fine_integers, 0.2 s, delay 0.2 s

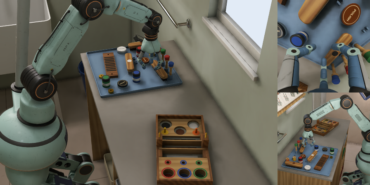R 494 149 70, 0 0 -100, 100 8 0, 48, tips 0 -32 147, 28 16 146, -28 16 147. Base. Camera -55 -1416 1189, 24 75 -61, 95 -30 0
49414,14850,7012,21301,23086,25,4843,0,-3210,14690,2827,1613,14634,-2769,1604,14661,0,0,0

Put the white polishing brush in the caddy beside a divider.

46223,19889,8918,22739,21658,41,6712,0,-4184,14689,3607,2101,14632,-3548,2091,14660,3,-2,1
